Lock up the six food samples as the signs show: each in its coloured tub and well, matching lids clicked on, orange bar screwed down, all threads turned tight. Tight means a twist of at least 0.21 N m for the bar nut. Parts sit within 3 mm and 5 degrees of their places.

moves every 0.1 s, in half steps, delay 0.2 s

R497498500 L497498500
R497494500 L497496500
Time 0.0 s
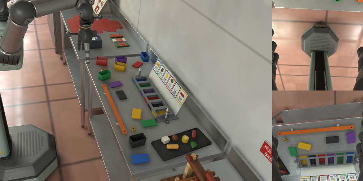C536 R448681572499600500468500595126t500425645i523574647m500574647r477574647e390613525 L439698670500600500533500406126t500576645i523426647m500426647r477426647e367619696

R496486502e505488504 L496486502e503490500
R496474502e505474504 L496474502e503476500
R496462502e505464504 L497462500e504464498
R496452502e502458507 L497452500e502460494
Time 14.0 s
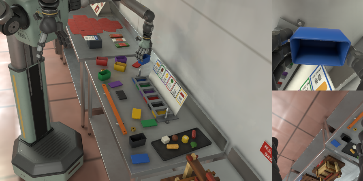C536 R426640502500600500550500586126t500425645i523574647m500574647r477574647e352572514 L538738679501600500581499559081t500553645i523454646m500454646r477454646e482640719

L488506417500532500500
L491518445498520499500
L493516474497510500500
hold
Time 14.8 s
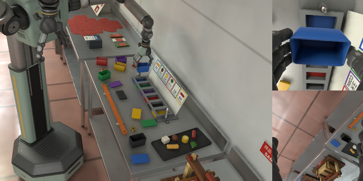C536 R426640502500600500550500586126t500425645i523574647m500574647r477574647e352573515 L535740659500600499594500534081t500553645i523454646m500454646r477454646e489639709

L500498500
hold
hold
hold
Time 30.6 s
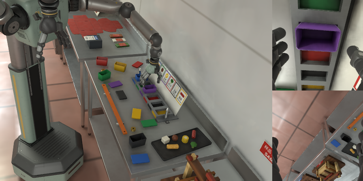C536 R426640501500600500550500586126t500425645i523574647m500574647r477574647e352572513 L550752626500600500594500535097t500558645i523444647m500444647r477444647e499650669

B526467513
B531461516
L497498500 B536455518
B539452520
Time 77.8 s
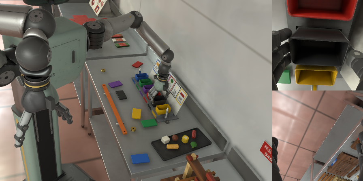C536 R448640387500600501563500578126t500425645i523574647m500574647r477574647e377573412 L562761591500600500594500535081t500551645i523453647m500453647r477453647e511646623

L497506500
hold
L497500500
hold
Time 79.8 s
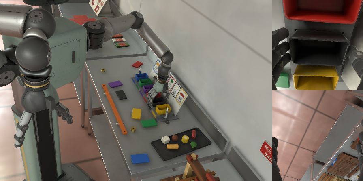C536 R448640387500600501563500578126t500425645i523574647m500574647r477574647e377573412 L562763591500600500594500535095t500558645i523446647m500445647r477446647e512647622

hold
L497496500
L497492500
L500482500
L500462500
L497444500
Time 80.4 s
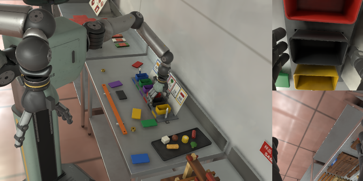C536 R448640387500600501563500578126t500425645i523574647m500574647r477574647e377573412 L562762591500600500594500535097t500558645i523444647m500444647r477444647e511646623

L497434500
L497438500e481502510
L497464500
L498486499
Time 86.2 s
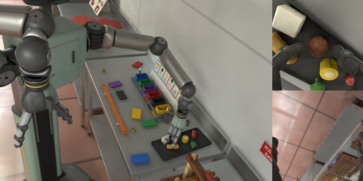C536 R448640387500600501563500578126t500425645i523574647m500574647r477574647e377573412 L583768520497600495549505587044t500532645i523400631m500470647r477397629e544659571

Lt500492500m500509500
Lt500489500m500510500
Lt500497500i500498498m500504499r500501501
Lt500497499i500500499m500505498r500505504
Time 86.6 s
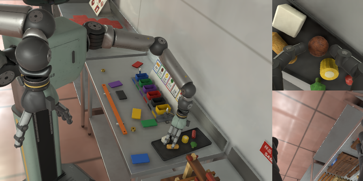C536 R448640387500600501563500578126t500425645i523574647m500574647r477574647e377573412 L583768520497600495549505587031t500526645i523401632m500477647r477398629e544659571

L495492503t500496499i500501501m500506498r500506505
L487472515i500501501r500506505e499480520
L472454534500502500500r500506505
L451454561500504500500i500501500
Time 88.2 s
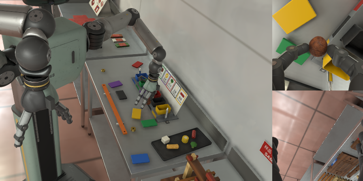C536 R448640387500600501563500578126t500425645i523574647m500574647r477574647e377573412 L541751584496600496566505575026t500523645i523409638m500480646r477409638e501643629

L498496618500512500500e445484522
L502498619502510501500e457486517
L505498619502510501500e470486511
L505498619501508498500e481488505
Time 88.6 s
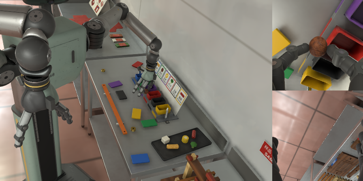C536 R448640387500600501563500578126t500425645i523574647m500574647r477574647e377573412 L541751610495600496572506569026t500523645i523409638m500480646r477409638e488640635

L504498616501508498500e486488504
L504498605501508498500e497492500
L503500593e504498498
L502506572500504500500
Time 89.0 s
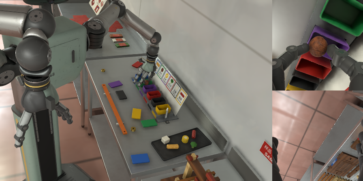C536 R448640387500600501563500578126t500425645i523574647m500574647r477574647e377573411 L543751632496600496576506565026t500523645i523409638m500480646r477409638e485637636

L501510548
L501506524
L498500506503500500500
hold
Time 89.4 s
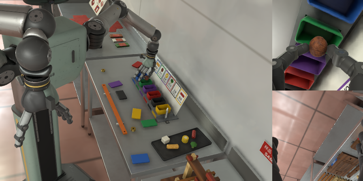C536 R448640387500600501563500578126t500425645i523574647m500574647r477574647e377573411 L544753643495600496577506563026t500523645i523409638m500480646r477409638e487638635

hold
hold
L497502500
L497520497
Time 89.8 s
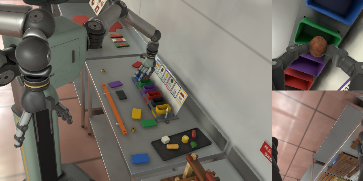C536 R448640387500600501563500578126t500425645i523574647m500574647r477574647e377573411 L543753643495600497577505563026t500523645i523409638m500480646r477409638e487638635

L497536495
L497538495
L497532497
L497516500
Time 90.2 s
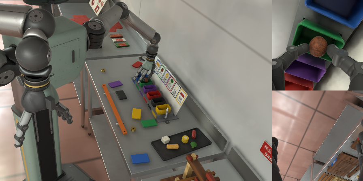C536 R448640387500600501563500578126t500425645i523574647m500574647r477574647e377573411 L543759642495600497577506563026t500523645i523409638m500480646r477409638e490640634

L497504500
hold
hold
Lm500502500
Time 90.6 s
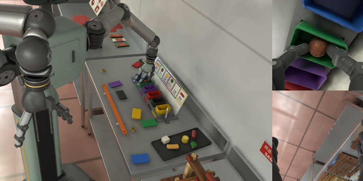C536 R448640387500600501563500578126t500425645i523574647m500574647r477574647e377573411 L543762643495600497577506564026t500523645i523409638m500480646r477409638e491641634

Lt500499500m500501500
Lt500501500m500499500
hold
Lt500502500m500499500
Lm500499500
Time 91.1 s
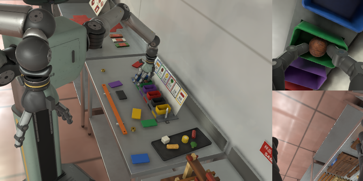C536 R448640387500600501563500578126t500425645i523574647m500574647r477574647e377573411 L543762643495600497577506564027t500524645i523409638m500479646r477409638e491641634

Lt500502500m500498500
Li500498499r500498499
Li500494495m500498500r500493495
Lt500501500i500492494m500498500r500491494
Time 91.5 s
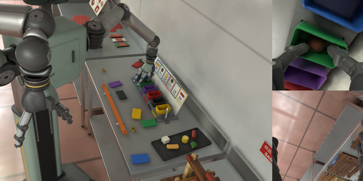C536 R448640387500600501563500578126t500425645i523574647m500574647r477574647e377573411 L543762643495600497577506564031t500526645i523408638m500477646r477409638e491641634

Li500496496r500492494
Lt500501500i500496496r500494495
Li500495495
hold
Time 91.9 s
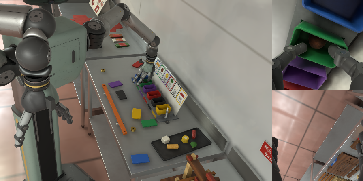C536 R448640387500600501563500578126t500425645i523574647m500574647r477574647e377573411 L543762643495600497577506564034t500526645i523403634m500475646r477400632e491641634

hold
Li500498499
L503488487500502500500
L512472463500504500500
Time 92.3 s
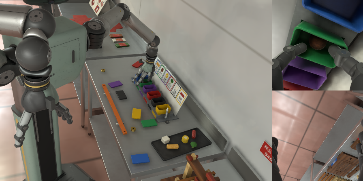C536 R448640387500600501563500578126t500425645i523574647m500574647r477574647e377573411 L543762643495600497577506564034t500527645i523398629m500475646r477398629e491641634

L522464433501508498500t500498500m500502500e501498498
L534466403500514497500t500495499i500502502m500508498r500502502e512502495
L544472388498518499500t500491497i500505504m500513496r500506505e530510489
L544474385500520500500t500499500i500500499m500499500r500499499
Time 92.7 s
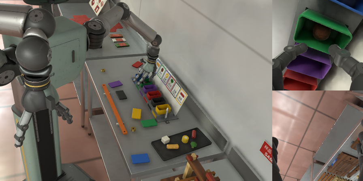C536 R448640387500600500563500578126t500425645i523574647m500574647r477574647e377573411 L547756632496600498580505560033t500526645i523397629m500476646r477398629e491640634

L544474385501522498500t500502501i500498498r500498498
L543476387501524498500m500492503
L544476388500526500500i500498499
L550476385498528499500
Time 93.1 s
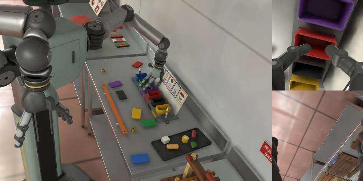C536 R448640387499600501563500578126t500425645i523574647m500574647r477574647e378573412 L558751607497600499589504546027t500524644i523398629m500479646r477398630e502642629

L556482390500528497500t500501500
L563486394501528498500
L570488397501528498500
L576490400500528497500e578514419
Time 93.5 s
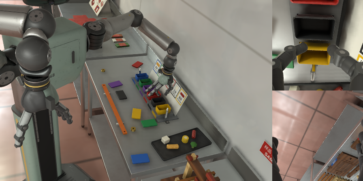C536 R448640387500600500563500578126t500425645i523574647m500574647r477574647e377573412 L571746581497600500597503524031t500525645i523398629m500476647r477398629e518646618

L578494404500526497500e574510408
L581494406500526497500e573510397
L580500411500524497500e566514391
L583500410500524497500e557514379
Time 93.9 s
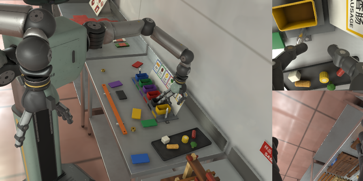C536 R448640387500600500563500578126t500425645i523574647m500574647r477574647e377573411 L587745562498600500600502506032t500525645i523398630m500476647r477398629e534649598

L579506415500520497500e551514368
L574518418500518497500e537518356
L558532437501514496500e525522364
L538544458501510496500e509532390
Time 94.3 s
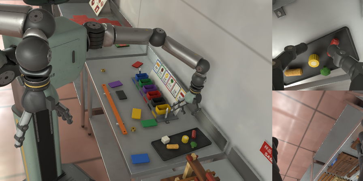C536 R448640387500600500563500578126t500425645i523574647m500574647r477574647e377573412 L605747543499600500599501489032t500525645i523398630m500476647r477398629e545652570

L518536481500506497500e501530428
L505516497
hold
hold
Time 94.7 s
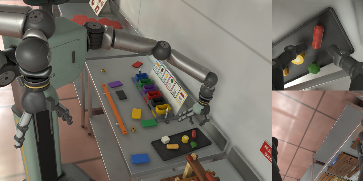C536 R448640387500600501563500578126t500425645i523574647m500574647r477574647e377573412 L613755534500600500598500482032t500525645i523398630m500476647r477398629e546657553

L496498502
L492510494500502500500
L489530483500506500500
L489546483501510498500
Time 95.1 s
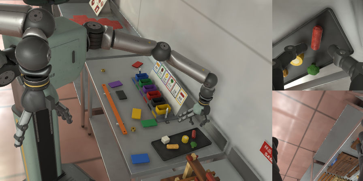C536 R448640387500600500563500578126t500425645i523574647m500574647r477574647e377573412 L613755535500600500598500482032t500525645i523398630m500476647r477398629e546658553

L493554489500510497500
L494552498
L494542500500502500500
L496526499
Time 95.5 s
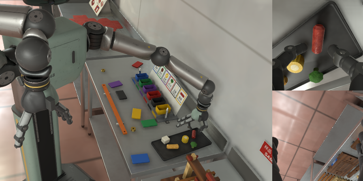C536 R448640387500600501563500578126t500425645i523574647m500574647r477574647e377573412 L612766532501600500597499476032t500525645i523398630m500476647r477398629e544665547

hold
hold
L495496503
hold
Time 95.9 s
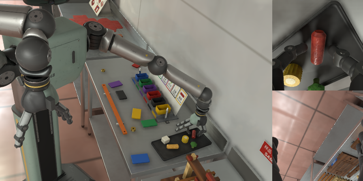C536 R448640387500600501563500578126t500425645i523574647m500574647r477574647e377573412 L612771531500600500597500476032t500525645i523398630m500476647r477398629e542670541

hold
Lt500498500m500502500
Lt500495500m500506500
Lt500491500m500509500
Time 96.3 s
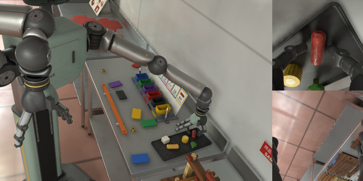C536 R448640387500600501563500578126t500425645i523574647m500574647r477574647e377573412 L612771532500600500597500476031t500525645i523398630m500476647r477398629e542670541

Lt500489500
Lt500495500m500506500
Lt500499500m500502499
Lt500498499i500501501m500507497r500503502
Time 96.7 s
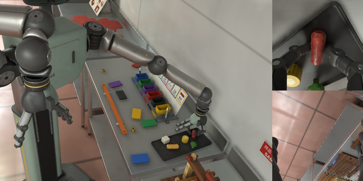C536 R448640387500600501563500578126t500425645i523574647m500574647r477574647e377573412 L612771532500600500597500476017t500518645i523398630m500483648r477398629e542670541

Li500503503r500506505
L493494502t500496498i500504504m500507498
L489470507500504500500t500495498i500504503r500504503e515464547
L484440513500508500500i500503503r500505504
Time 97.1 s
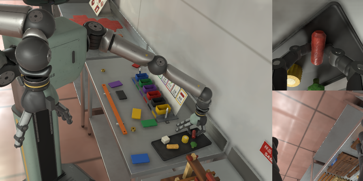C536 R448640387500600501563500578126t500425645i523574647m500574647r477574647e377573412 L612771532500600500597500475016t500518645i523401632m500484647r477403633e543669541

L467432530500516500500t500496499r500505504
L450436544499524502500e493456627
L438440552499532502500
L428446565500544500500i500501500r500502501
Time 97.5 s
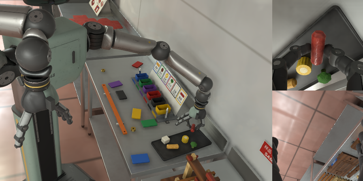C536 R448640387500600501563500578126t500425645i523574647m500574647r477574647e377573412 L607759537501600500594499465016t500518645i523404635m500484647r477407637e545657567

L417452574500552500500
L412454577499554502500i500502502
L412458577500554503500i500504503
L411464582502554501500
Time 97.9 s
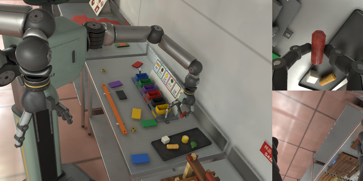C536 R448640387500600501563500578126t500425645i523574647m500574647r477574647e377573412 L588747555501600500571499430016t500518645i523405635m500484647r477409638e536649595

L413480579500550500500i500501501
L426512566499542502500i500501500
L446540549499532502500
L468554528502522501500i500499499
